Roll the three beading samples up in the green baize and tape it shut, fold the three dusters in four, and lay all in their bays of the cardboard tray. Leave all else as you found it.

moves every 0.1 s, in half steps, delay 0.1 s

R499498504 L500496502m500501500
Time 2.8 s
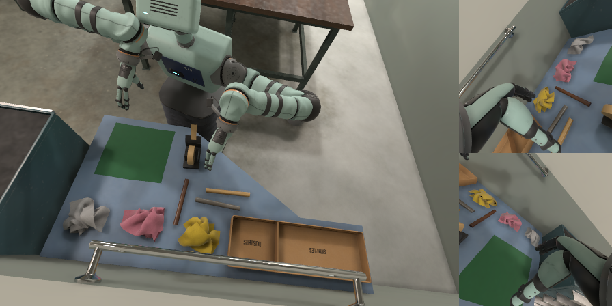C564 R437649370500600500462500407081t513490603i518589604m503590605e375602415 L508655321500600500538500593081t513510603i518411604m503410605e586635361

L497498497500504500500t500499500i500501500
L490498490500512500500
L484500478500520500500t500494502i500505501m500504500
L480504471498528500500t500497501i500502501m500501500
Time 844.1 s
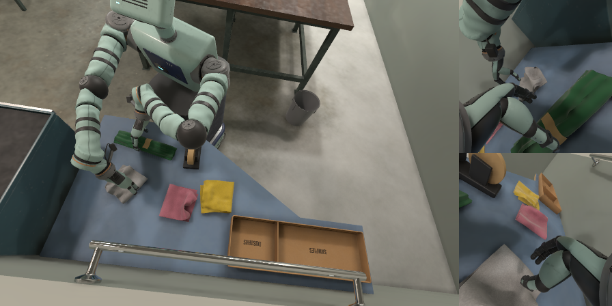C564 R429706307496600503583505444033t512516604i518562605m503562605e395661388 L432703357500600500528500596079t512506604i518415606m503414606e491639331

hold
R505502507
R507510508
R507516508
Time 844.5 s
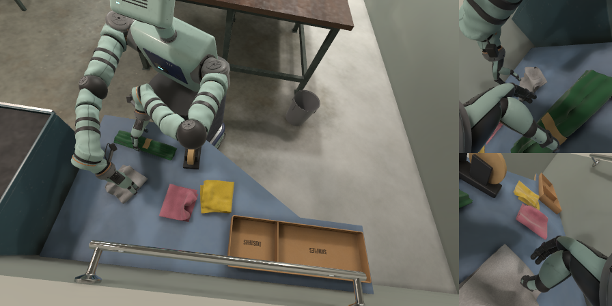C564 R429706307496600503583505444033t512516604i518562605m503562605e395661388 L432703357500600500528500596079t512506604i518415606m503414606e491639331

R507520508
R505524507
R501524506
R499518506
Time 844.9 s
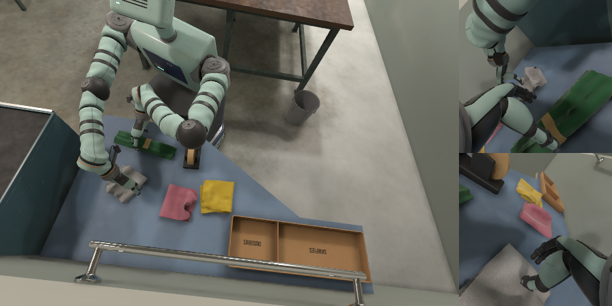C564 R431712307496600503583505444033t512516604i518562605m503562605e396664388 L432703357500600500528500596079t512506604i518415606m503414606e491639331

R499510504
R501504504
R501498506
hold
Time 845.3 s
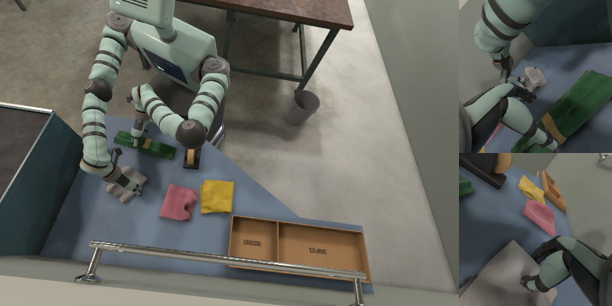C564 R431715307496600503583505444033t512516604i518562605m503562605e397666388 L432703357500600500528500596079t512506604i518415606m503414606e491639331

hold
hold
R499498506
R499500506
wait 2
Rt501499501
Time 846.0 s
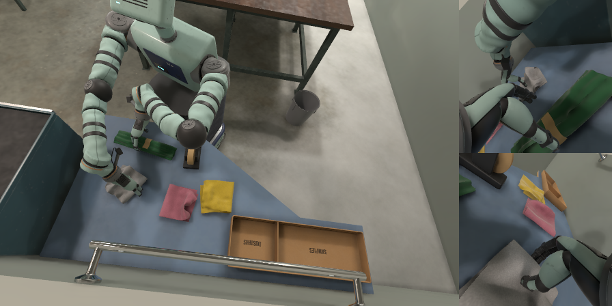C564 R431716307496600503583505444033t512516604i518562605m503562605e397666389 L432703357500600500528500596079t512506604i518415606m503414606e491639331

Rt501501501i500498500m500498500
R499498506498500498500t501504500i500497500
R496498507497500495500t501508498i500494499m500497499
R494498509495500495500t501511498i500493499m500496499
R496498509495500493500t501510498i500494499m500496499
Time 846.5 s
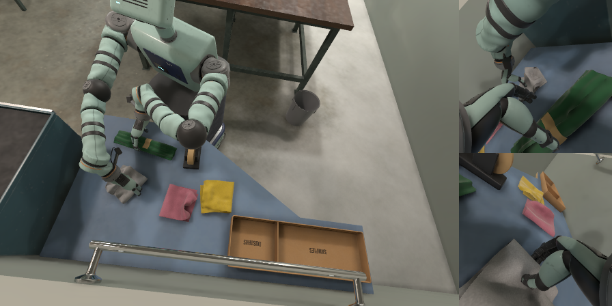C564 R430716308498600501583502444026t513521604i518558605m503560605e395667389 L432703357500600500528500596079t512506604i518415606m503414606e491639331

R496498507495500493500t501508499i500496499
R496498507495500495500t500506499i500496499m500497500
R496496507497500495500i500496499m500497500
R496498507497500493500t500504499m500497500
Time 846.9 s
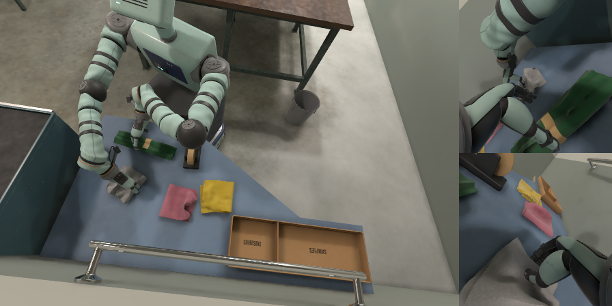C564 R429715308502600498583497444013t513529603i518553604m503556604e390670391 L432703357500600500528500596079t512506604i518415606m503414606e491639331

R494498507495500493500i500496500m500497500
R494498507495500495500t500503500
R499498506497500495500m500498500
R499498504t500503500i500496499m500497500
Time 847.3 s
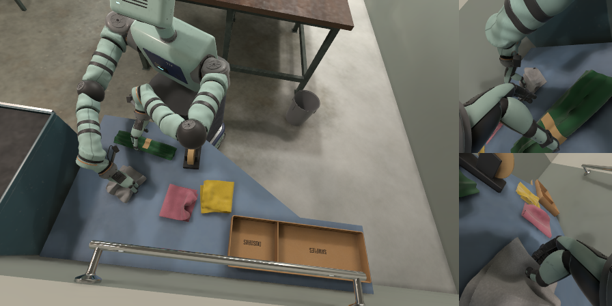C564 R429716309507600495583492444008t513532602i518551604m503553604e386672392 L432703357500600500528500596079t512506604i518415606m503414606e491639331

hold
Rt500501500i500497500
Rt500499501i500498500
Rt500498501i500499500m500499500
hold
R499498504498500498500t500497501
R497498505495500495500i500499500
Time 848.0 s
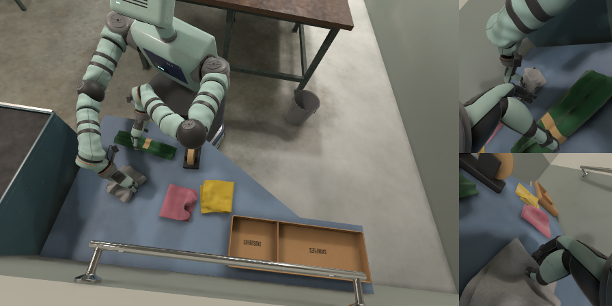C564 R429715309507600495583491444007t513532603i518551605m503552605e386673393 L432703357500600500528500596079t512506604i518415606m503414606e491639331

R494500507494500490500t500499501
R496500507494500488500t500504499i499496499m500498499
R497498505493500492500t501509497i499492497m500496498
R497498505t501509497i499492497m500495498
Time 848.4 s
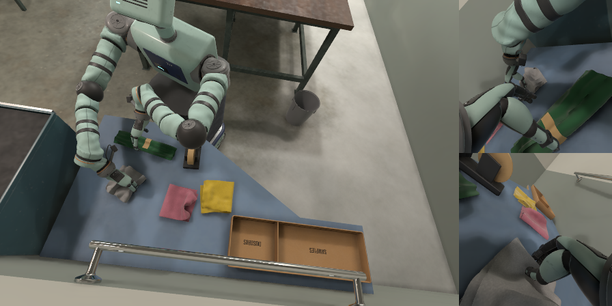C564 R428715309514599491582484445006t513533603i518551605m503552605e383676395 L432703357500600500528500596079t512506604i518415606m503414606e491639331

R497498505498500498500
hold
hold
Ri500493498
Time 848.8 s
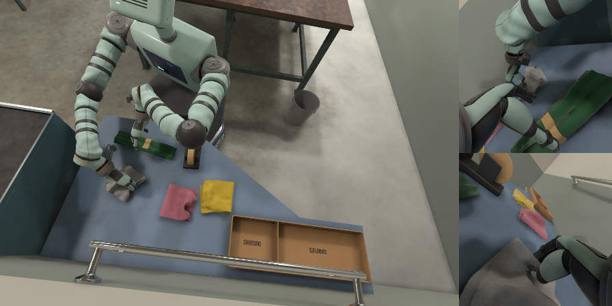C564 R428715310516598489581481445000t513536602i517548604m503549604e382677396 L432703357500600500528500596079t512506604i518415606m503414606e491639331

hold
hold
R499498504
Rm501496499
hold
R502498502t500507498
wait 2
Ri500492497
hold
R501492504
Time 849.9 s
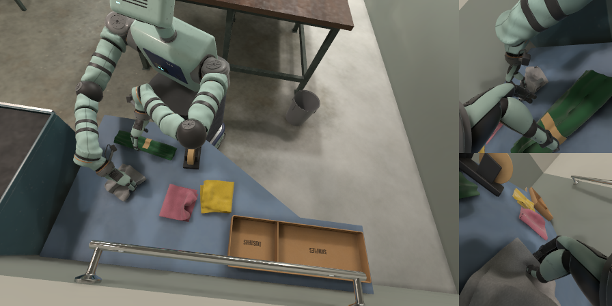C564 R428715310516598489581481445000t514536603i518548605m504549605e382677396 L432703357500600500528500596079t512506604i518415606m503414606e491639331

R501484504
R499476504t500508497
R499468504m500496499
R499464504
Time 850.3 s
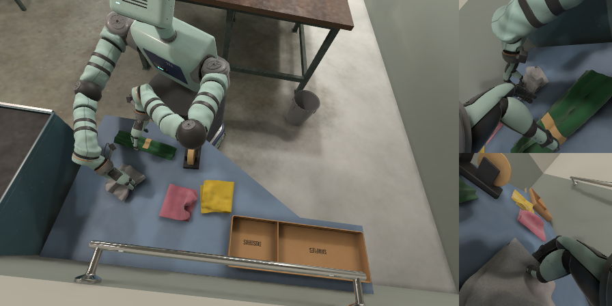C564 R428712310516598489581481445000t514536603i518548605m504549605e381676396 L432703357500600500528500596079t512506604i518415606m503414606e491639331

R497466503500498498500
R495466505m500496498
R492466507498500498500
R494472507
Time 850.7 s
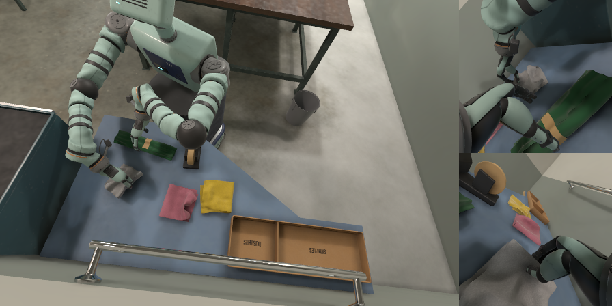C564 R427705310517598489582480446000t514536603i518548605m504548605e379673395 L432703357500600500528500596079t512506604i518415606m503414606e491639331

R494480507
R497488505
hold
hold
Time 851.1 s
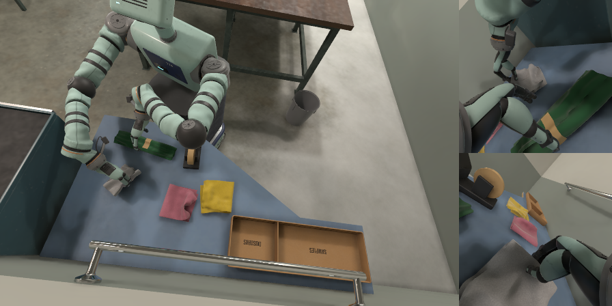C564 R426702311517598489581479446000t514536603i518548605m504548605e377672396 L432703357500600500528500596079t512506604i518415606m503414606e491639331

hold
hold
R502496502
R502496500
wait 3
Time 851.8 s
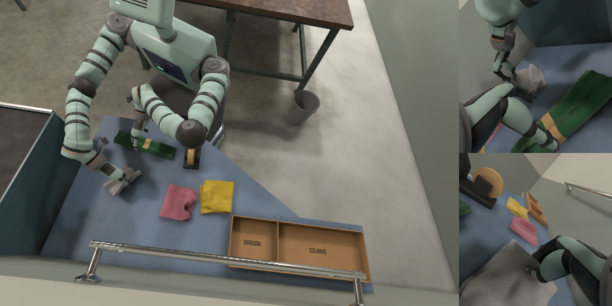C564 R426702310517598489581479446000t514536603i518548605m504548605e378671395 L432703357500600500528500596079t512506604i518415606m503414606e491639331

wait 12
R499484504500504502500 L497502503t500501500i500499500
R497470505499510504500 L497508505t500502499i500498499m500498499
R492458507499514506500 L496512507
R490448506498516508500 L494514507t500502500i500497499m500498500
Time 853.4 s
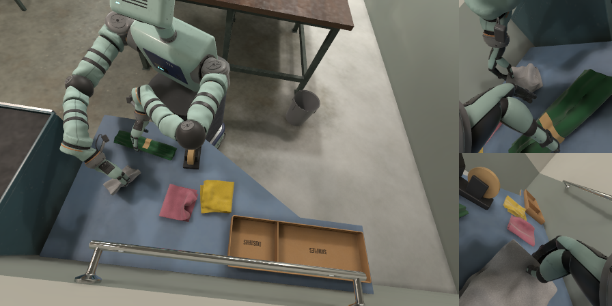C564 R425698311514598488579481442000t514536603i518548605m504548605e376670396 L432704358500600500528500596081t512508604i518415606m503413605e490640331

R488444506498516508500 L494514507
R488446508500518508500 L497516505m500499500
R486448509501520506500 L499514504
R484450509501524504500 L499512504
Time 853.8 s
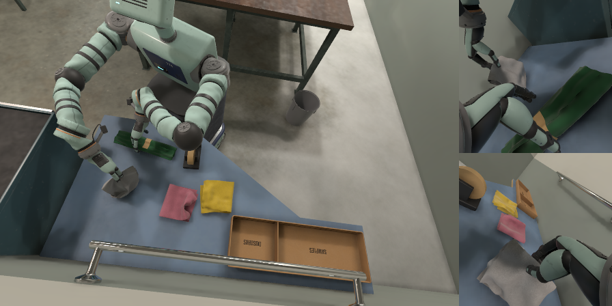C564 R422687311507599486571485431000t514536603i518548605m504548605e371662396 L431708358500600500528500596081t512509604i518413605m503412605e488643331

R481450510503528505500e485456505 L499512504
R479452512503528503500e484454507 L499512504
R477452511504528501500 L499510504
R475454513504530501500 L499510504
